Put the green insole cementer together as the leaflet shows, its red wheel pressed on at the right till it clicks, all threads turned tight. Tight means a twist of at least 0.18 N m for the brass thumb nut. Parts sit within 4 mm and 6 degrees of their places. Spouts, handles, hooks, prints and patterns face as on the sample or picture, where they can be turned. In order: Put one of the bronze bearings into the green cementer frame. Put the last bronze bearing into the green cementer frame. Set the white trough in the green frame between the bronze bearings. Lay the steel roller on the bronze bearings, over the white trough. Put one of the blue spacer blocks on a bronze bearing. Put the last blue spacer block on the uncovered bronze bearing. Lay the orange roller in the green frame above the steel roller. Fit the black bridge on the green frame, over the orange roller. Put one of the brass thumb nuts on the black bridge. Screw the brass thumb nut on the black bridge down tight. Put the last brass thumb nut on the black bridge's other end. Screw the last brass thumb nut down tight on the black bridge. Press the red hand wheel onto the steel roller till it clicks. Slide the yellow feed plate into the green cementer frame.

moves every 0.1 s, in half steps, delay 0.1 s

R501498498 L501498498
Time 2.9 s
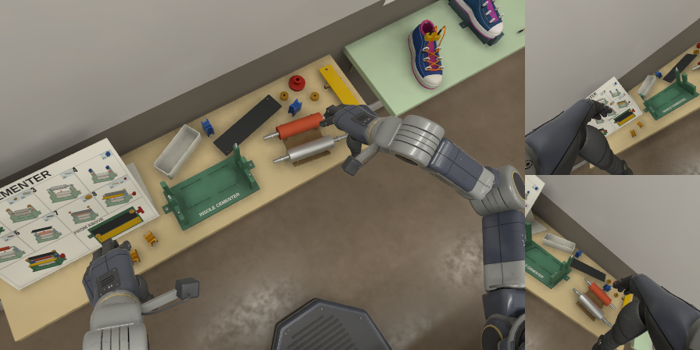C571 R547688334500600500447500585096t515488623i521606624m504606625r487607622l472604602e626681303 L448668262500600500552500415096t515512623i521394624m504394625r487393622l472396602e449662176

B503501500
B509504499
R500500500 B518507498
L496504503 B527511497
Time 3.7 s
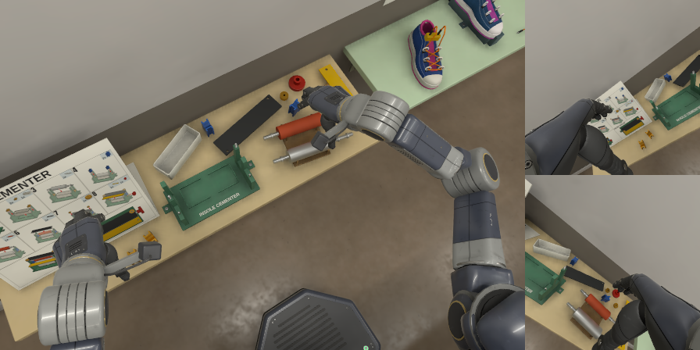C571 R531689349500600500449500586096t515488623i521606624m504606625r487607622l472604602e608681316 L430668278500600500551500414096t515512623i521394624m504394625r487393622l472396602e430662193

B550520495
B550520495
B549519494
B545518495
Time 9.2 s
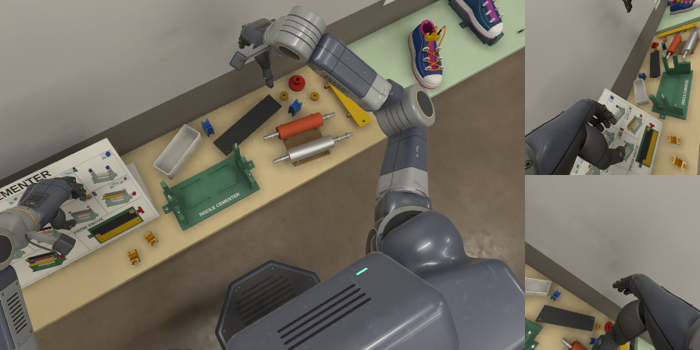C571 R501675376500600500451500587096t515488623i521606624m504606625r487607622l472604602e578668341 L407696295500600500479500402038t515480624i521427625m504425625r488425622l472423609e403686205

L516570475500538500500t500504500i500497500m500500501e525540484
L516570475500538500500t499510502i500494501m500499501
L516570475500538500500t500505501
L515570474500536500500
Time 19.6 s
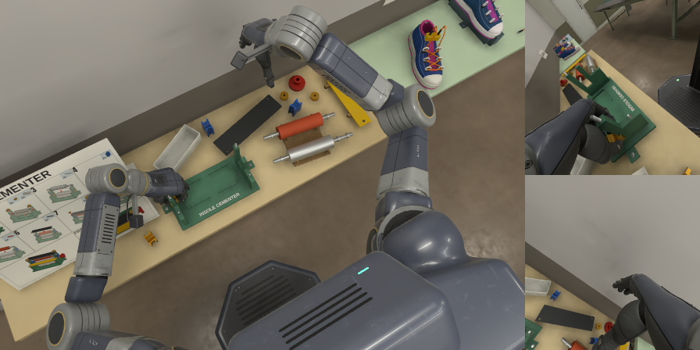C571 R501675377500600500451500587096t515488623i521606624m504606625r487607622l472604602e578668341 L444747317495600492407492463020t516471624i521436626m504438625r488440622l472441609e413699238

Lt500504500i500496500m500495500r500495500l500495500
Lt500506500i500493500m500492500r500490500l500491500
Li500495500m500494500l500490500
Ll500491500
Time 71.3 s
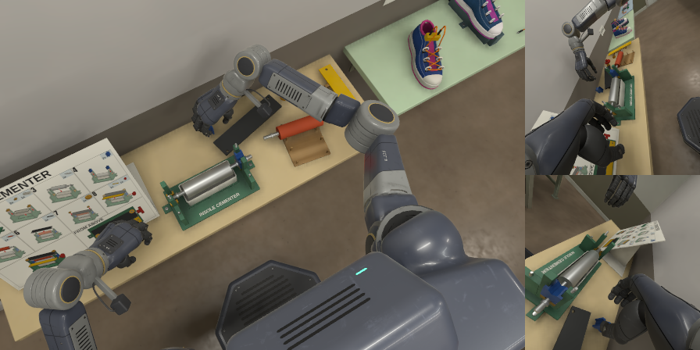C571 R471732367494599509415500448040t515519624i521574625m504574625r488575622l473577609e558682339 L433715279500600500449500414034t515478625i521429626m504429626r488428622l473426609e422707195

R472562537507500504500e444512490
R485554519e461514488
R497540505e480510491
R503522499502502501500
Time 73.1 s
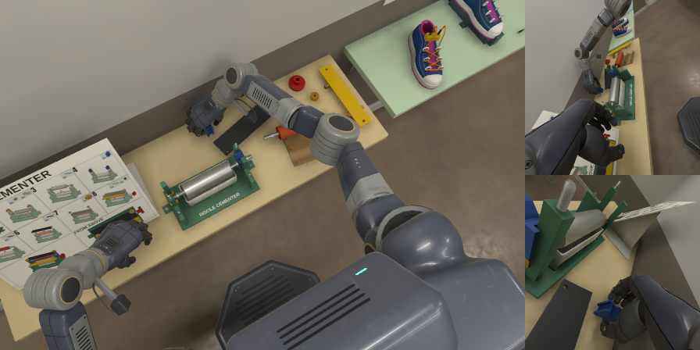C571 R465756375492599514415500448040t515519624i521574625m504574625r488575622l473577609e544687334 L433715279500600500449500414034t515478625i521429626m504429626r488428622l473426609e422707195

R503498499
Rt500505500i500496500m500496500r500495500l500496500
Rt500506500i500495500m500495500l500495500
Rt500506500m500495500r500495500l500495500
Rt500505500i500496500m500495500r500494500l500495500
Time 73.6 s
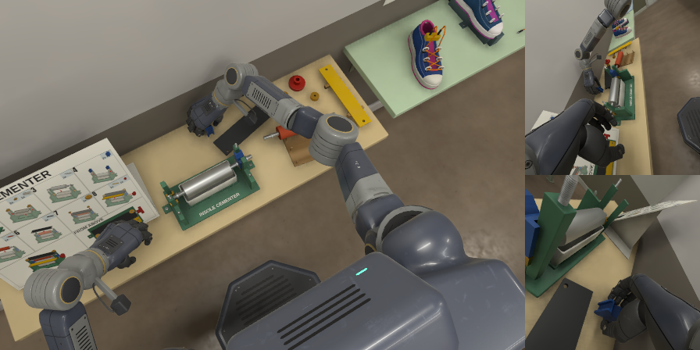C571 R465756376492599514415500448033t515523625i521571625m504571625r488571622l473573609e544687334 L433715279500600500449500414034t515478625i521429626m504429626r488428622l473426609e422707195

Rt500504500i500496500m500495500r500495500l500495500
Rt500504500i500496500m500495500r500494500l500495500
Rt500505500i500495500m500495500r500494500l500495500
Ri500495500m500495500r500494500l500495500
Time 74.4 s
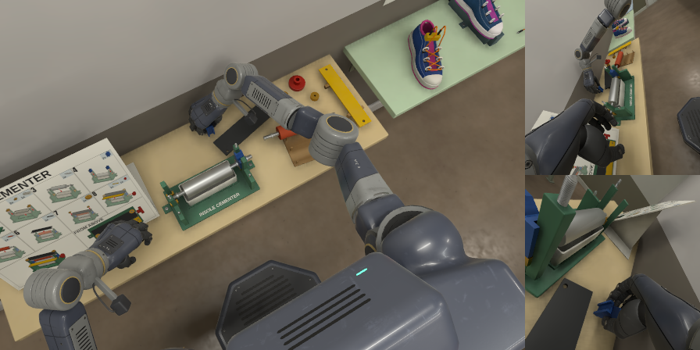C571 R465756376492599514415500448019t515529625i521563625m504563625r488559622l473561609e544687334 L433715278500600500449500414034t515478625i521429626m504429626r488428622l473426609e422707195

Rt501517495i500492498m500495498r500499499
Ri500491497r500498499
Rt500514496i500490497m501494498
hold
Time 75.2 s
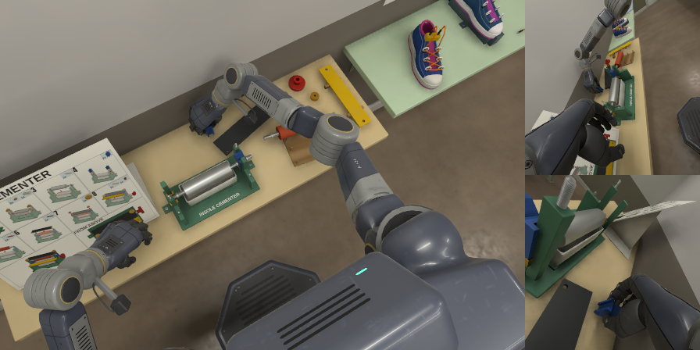C571 R464753375492599514415500448017t515531624i521564625m504563625r487558622l473561609e547686336 L433715279500600500449500414034t515478625i521429626m504429626r488428622l473426609e422707195

R480434434500502500500e539490512
R475436417e533488511
R473440412e520488509
R471442413e508486507
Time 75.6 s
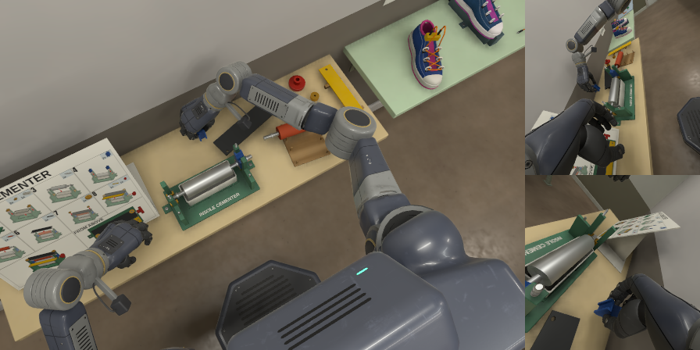C571 R460739361492599514414500448017t515531624i521564625m504563625r487558622l473561609e555684338 L434715278500600500449500414034t515478625i521429626m504429626r488428622l473426609e422707195

R471440413e499482506
R472440414498502499500e492478507
R472442414e484474507
R472442411499502502500e480472507
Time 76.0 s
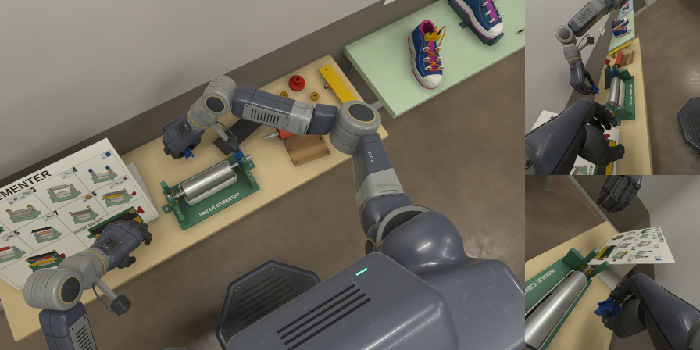C571 R453726342493599514414501449017t515531624i521564625m504563625r487558622l473561609e553679340 L433715279500600500449500414034t515478625i521429626m504429626r488428622l473426609e422707195

R471442413
R472446414
R474454419
R484488446
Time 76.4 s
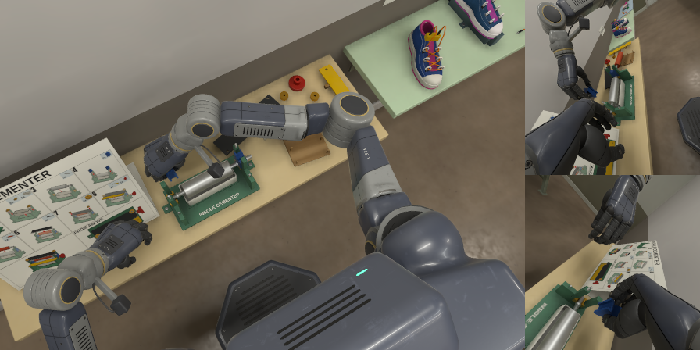C571 R446714322492599514414500450017t515531624i521564625m504563625r487558622l473561609e546673340 L433715278500600500449500414034t515478625i521429626m504429626r488428622l473426609e422707195

R494520474
R499520493
R503508499
R504500500
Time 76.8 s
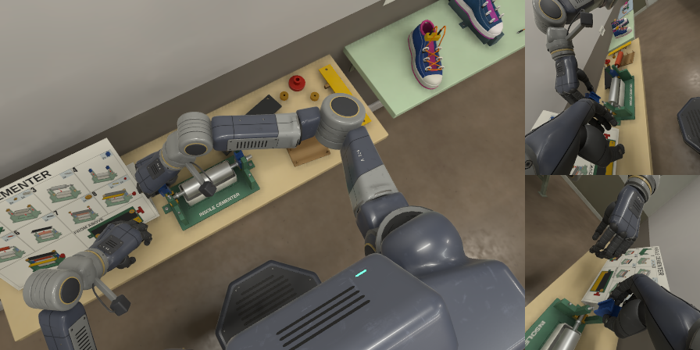C571 R444716317492599514414500450017t515531624i521564625m504563625r487558622l473561609e545675339 L433715279500600500449500414034t515478625i521429626m504429626r488428622l473426609e422707195

hold
hold
hold
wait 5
R504502500
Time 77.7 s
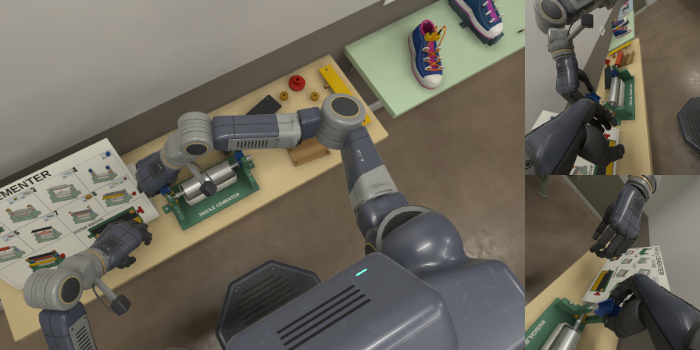C571 R444716317492599514414500450017t515531624i521564625m504563625r487558622l473561609e545675339 L433715278500600500449500414034t515478625i521429626m504429626r488428622l473426609e422707195

R503506502499496502500
R502508501499494502500e500500500
R502508501499496502500e500500500
R503508499499496502500
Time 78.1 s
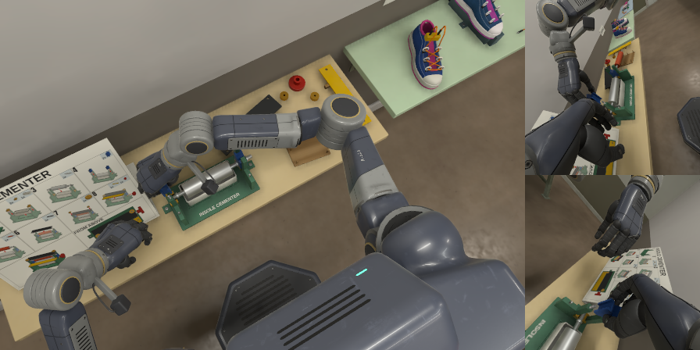C571 R444718317491599513415499447017t515531624i521564625m504563625r487558622l473561609e545675339 L433715278500600500449500414034t515478625i521429626m504429626r488428622l473426609e422707195

R504508497
R503508499
R503510499
R503510499
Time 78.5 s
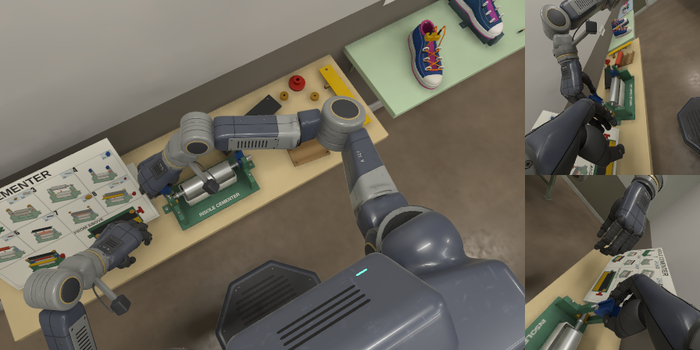C571 R444720317490599512416498446017t515531624i521564625m504563625r487558622l473561609e546677339 L433715278500600500449500414034t515478625i521429626m504429626r488428622l473426609e422707195

R503508499
R503508499
R503508499
R503508499
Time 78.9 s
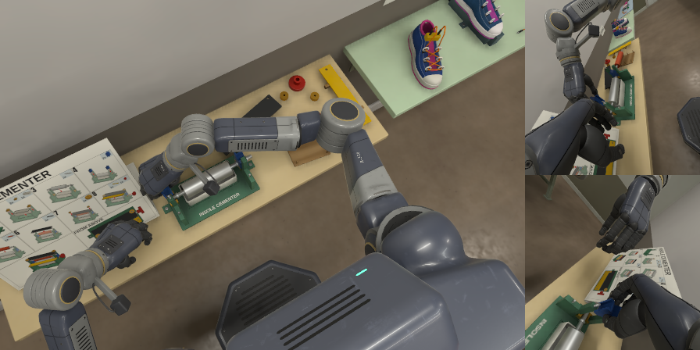C571 R444722317490599512416498446017t515531624i521564625m504563625r487558622l473561609e546678339 L433715278500600500449500414034t515478625i521429626m504429626r488428622l473426609e422707195

R504508497
R504506497
R503502499
hold
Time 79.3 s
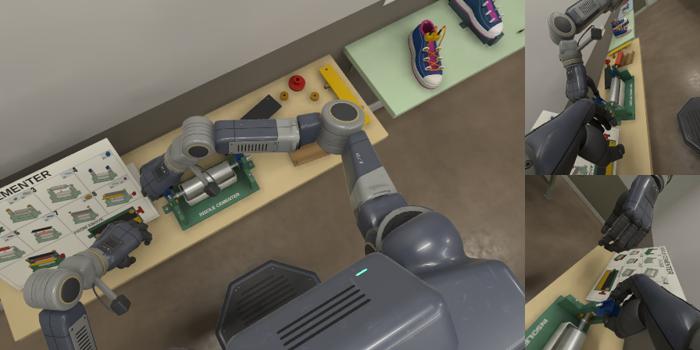C571 R444724317490599512416498446017t515531624i521564625m504563625r487558622l473561609e546679338 L433715278500600500449500414034t515478625i521429626m504429626r488428622l473426609e422707195

hold
R503514499
R503532499499500502500
R502542497
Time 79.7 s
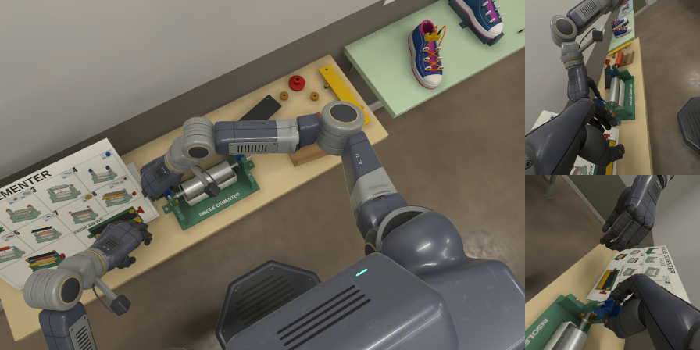C571 R444727317490599512416498446017t515531624i521564625m504563625r487558622l473561609e546682337 L433715278500600500449500414034t515478625i521429626m504429626r488428622l473426609e422707195

R501544498498500503500
R501542498e504518493
R503536499
R503526499
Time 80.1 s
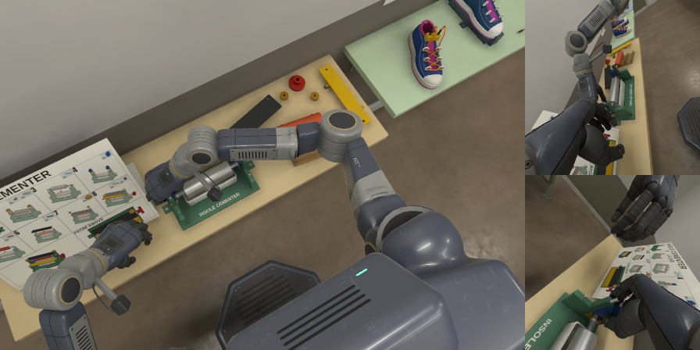C571 R444737317488599511416496446017t515531624i521564625m504563625r487558622l473561609e547686336 L433715278500600500449500414034t515478625i521429626m504429626r488428622l473426609e422707195

R504520497
R502510497
Rt499511497i500493498m500496499r501500500
R503500499t500504499i500498499m500499499r501500500
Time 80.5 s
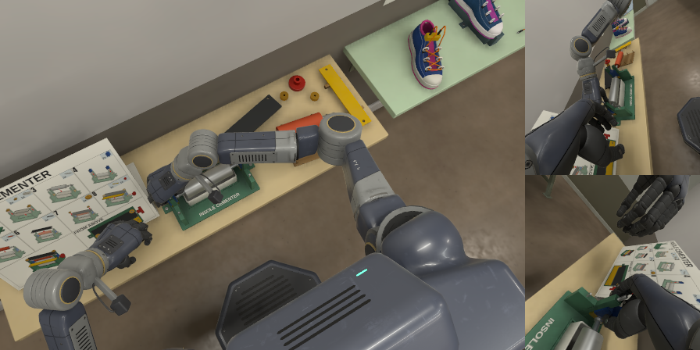C571 R444739317488599511416496446017t515531624i521564625m504563625r488559622l473561609e547687335 L434715278500600500449500414034t515478625i521429626m504429626r488428622l473426609e422707195

Rt500499500i500501500m500501500r500501500l500501500
Rt500498500i500502500m500502500r499502500l500503500
Rt500497500i500503500m500503500r499504500l500504500
Rt500496500i500504500m500504500r500505500l500505500
Rt500493500i500505500m500506500r500510500l500510500
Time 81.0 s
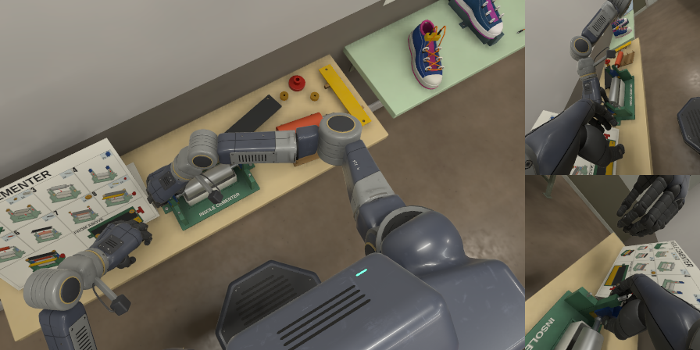C571 R444740317489599511416496446023t515528624i521567625m504566625r487562622l473564609e547688335 L433715278500600500449500414034t515478625i521429626m504429626r488428622l473426609e422707195

Rr500509500l500509500
Rt500497500
Rt500499500
hold
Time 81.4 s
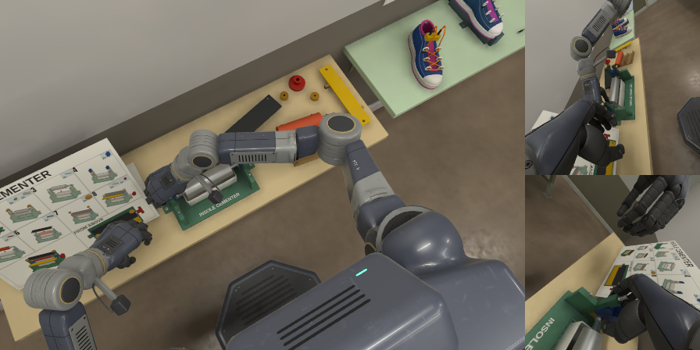C571 R444739317488599511416496446034t515522624i521571625m504571625r487571622l473574609e547688335 L433715278500600500449500414034t515478625i521429626m504429626r488428622l473426609e422707195

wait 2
R503474499t500492500i500509500m500508500r500509500l500508500
R503446499499502502500t500489500i500511500m500511500r500511500l500511500
R506420506499506502500
R512408511498512499500e509454521
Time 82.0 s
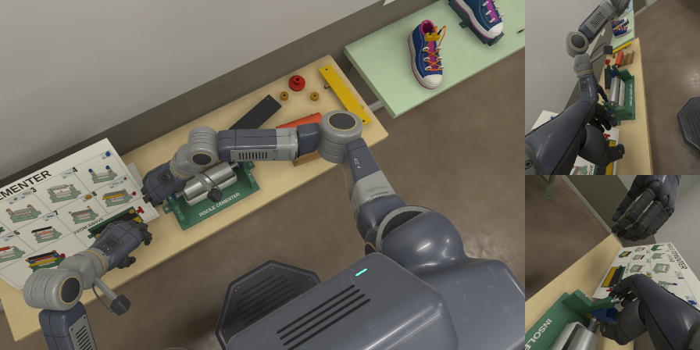C571 R444732317488599511415495447051t515514624i521580625m504580625r487580622l473583609e548684337 L433715278500600500449500414034t515478625i521429626m504429626r488428622l473426609e422707195

R522430522498524499500e522460519
R530462533497534501500r500501500e534480512
R534484537496538500500e544494508
R538496539496538500500e541500504
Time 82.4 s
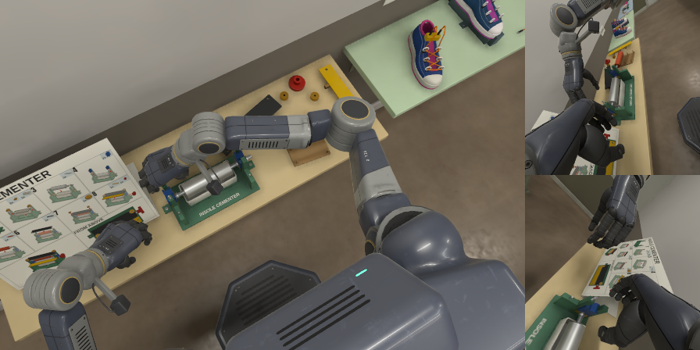C571 R449719323490599511406495466056t515511624i521582625m504582625r487583622l473584609e555678340 L433715278500600500449500414034t515478625i521429626m504429626r488428622l473426609e422707195

R542502539496538500500e545504502
R548504538496538500500e547508498
R554504539497538501500e553510495
R559506542497536501500e557512493
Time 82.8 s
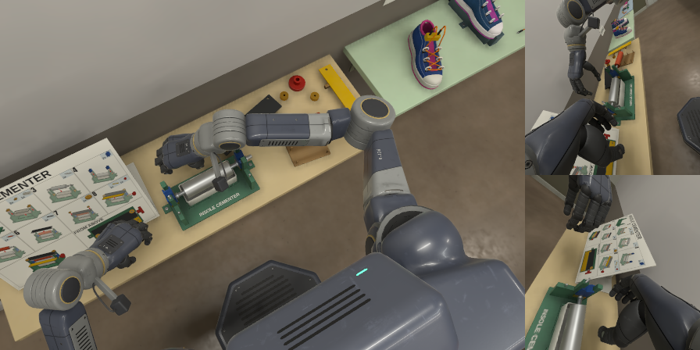C571 R458719332493599510400494495056t515511624i521582625m504582625r487583622l473584609e566679340 L433715279500600500449500414034t515478625i521429626m504429626r488428622l473426609e422707195

R565508543496536500500e559514489
R570510543496538500500e562516484
R576512544496538500500e564516479
R582514546496538500500e565516474
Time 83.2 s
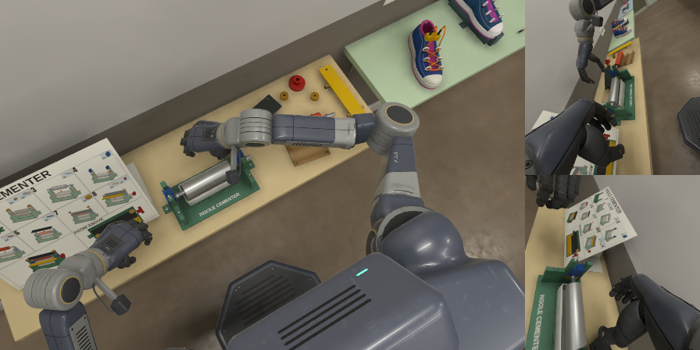C571 R471721341495599509402494520056t515511624i521582625m504582625r487583622l473584609e577682338 L434715279500600500449500414034t515478625i521429626m504429626r488428622l473426609e422707195

R584514547497538498500
R584514547498536499500
R584514547497536501500
R584514547496538500500e552512465
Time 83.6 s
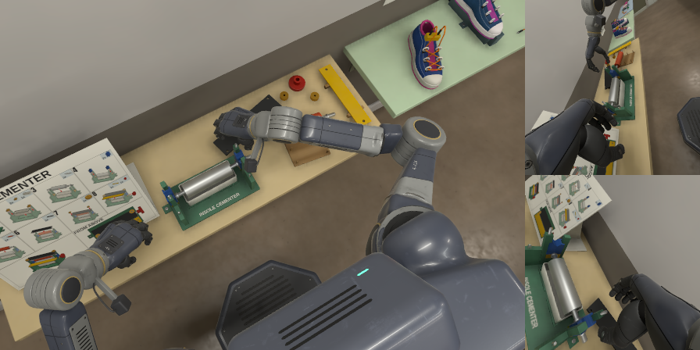C571 R489724352498600507412494548056t515511624i521582625m504582625r487583622l473584609e591686330 L434715279500600500449500414034t515478625i521429626m504429626r488428622l473426609e422707195

R584516547497538498500e545506468
R584516547497536498500e542508466
R582514546496536500500e538510464
R584514547496538500500e533510466
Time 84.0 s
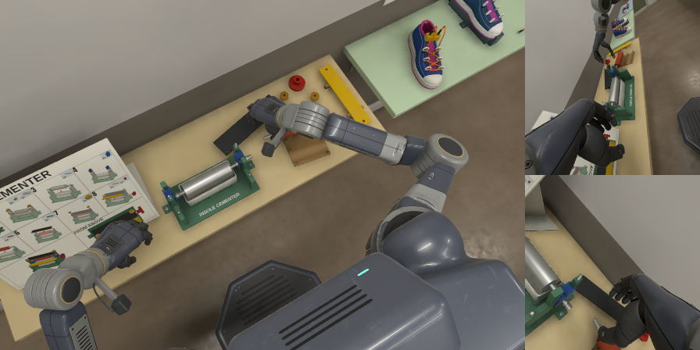C571 R510728364499600504433497574056t515511624i521582625m504582625r487583622l473584609e605690320 L434715279500600500449500414034t515478625i521429626m504429626r488428622l473426609e422707195

R584516547496538500500e526508469
R581520547498536499500e521510470
R570544539498532499500e513520468
R555566528498524499500e505528471
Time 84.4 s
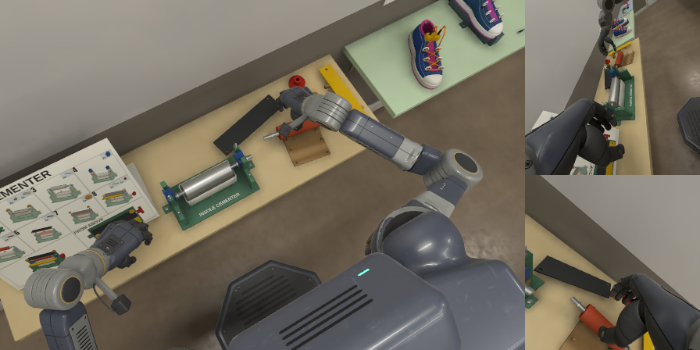C571 R529733374500600501456499590056t515511624i521582625m504582625r487583622l473584609e610693312 L434715279500600500449500414034t515478625i521429626m504429626r488428622l473426609e422707195

R531564515498514499500
R510550506
R500526500
R499506497
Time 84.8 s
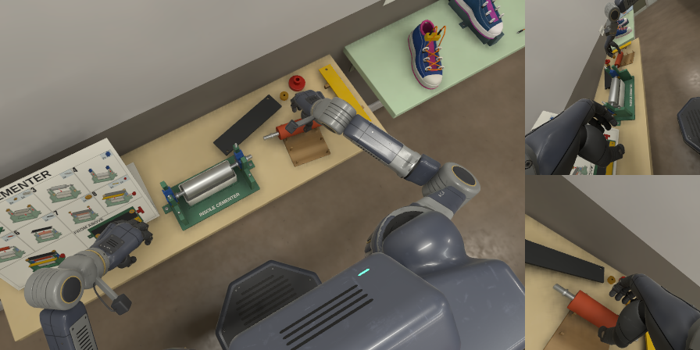C571 R534745377500600500464500593056t515511624i521582625m504582625r487583622l473584609e609697309 L434715279500600500449500414034t515478625i521429626m504429626r488428622l473426609e422707195

hold
hold
hold
R501500498
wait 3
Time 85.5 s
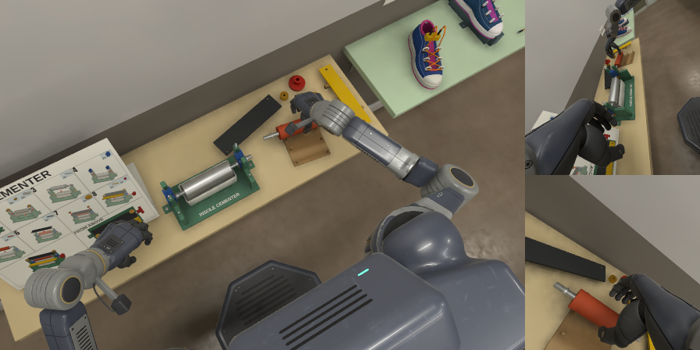C571 R534746377500600500464500593056t515511624i521582625m504582625r487583622l473584609e609698308 L434715279500600500449500414034t515478625i521429626m504429626r488428622l473426609e422707195

hold
hold
R499498497
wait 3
R499514497
R499528497
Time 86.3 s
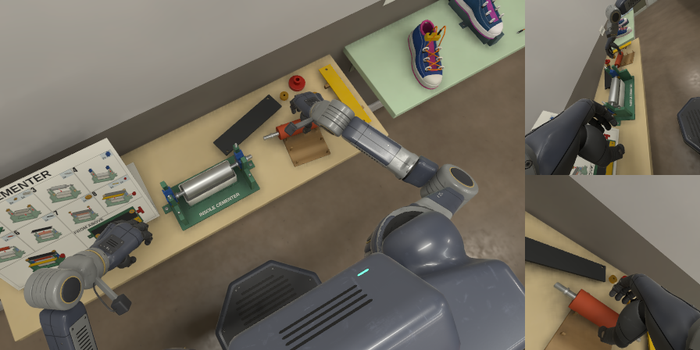C571 R534748377500600500464500593056t515511624i521582625m504582625r487583622l473584609e609699308 L434715279500600500449500414034t515478625i521429626m504429626r488428622l473426609e422707195

R501532498
R501528498
R501526498
R501522498
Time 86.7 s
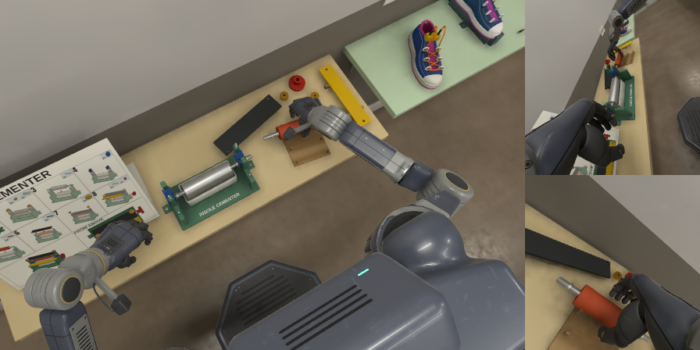C571 R534755377500600500464500593056t515511624i521582625m504582625r487583622l473584609e607702306 L434715279500600500449500414034t515478625i521429626m504429626r488428622l473426609e422707195

R501512498e500500500
hold
hold
Rt500505500i500496500m500496500r500496500l500496500
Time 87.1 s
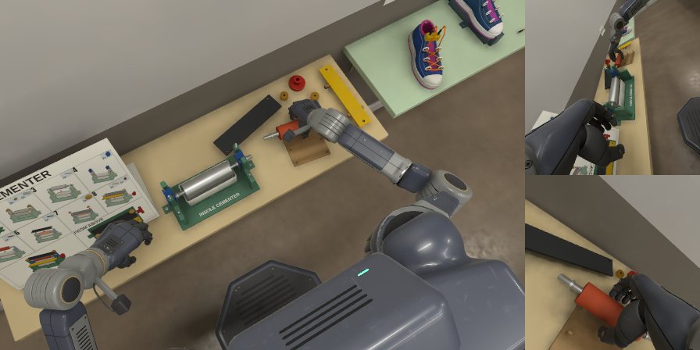C571 R534756377500600500464500593056t515511624i521582625m504582625r487583622l473584609e607702306 L434715279500600500449500414034t515478625i521429626m504429626r488428622l473426609e422707195

Ri500495500m500495500r500495500l500495500
Rt500505500i500495500m500495500r500495500
Rt500504500i500495500m500495500r500495500l500496500
Rt500504500i500495500m500495500r500495500l500495500
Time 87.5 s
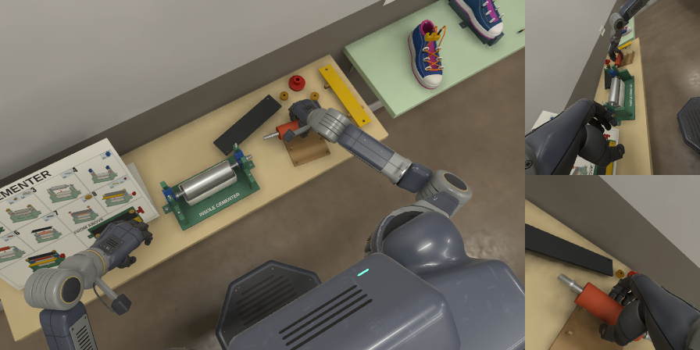C571 R534756377500600500464500593045t515517624i521576625m504577625r487577622l473579609e607702306 L434715279500600500449500414034t515478625i521429626m504429626r488428622l473426609e422707195

Rt500504500i500495500m500495500r500495500
Rt500504500i499500500m500498500r500495500l500496500
Rt500500499i500499500r500494500l499495500
Rt501513498i500493499m500496499r500498499
